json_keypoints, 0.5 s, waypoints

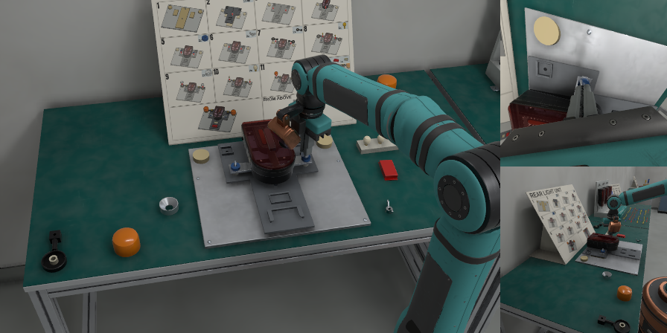R 583 88 76, 0 0 -100, -92 -40 0, 3. Base. Camera -447 483 1035, 71 -17 -68, -23 -97 1
{"arm": {"points": [583.7, 88.7, 196.4, 593.8, 93.0, 76.4, 572.9, 83.9, 76.5]}, "base": [0.0, 0.0, 0.000]}

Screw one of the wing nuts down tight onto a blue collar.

{"arm": {"points": [582.8, 88.0, 194.4, 590.2, 80.6, 74.4, 576.3, 94.9, 74.3]}, "base": [0.0, -0.4, 0.000]}
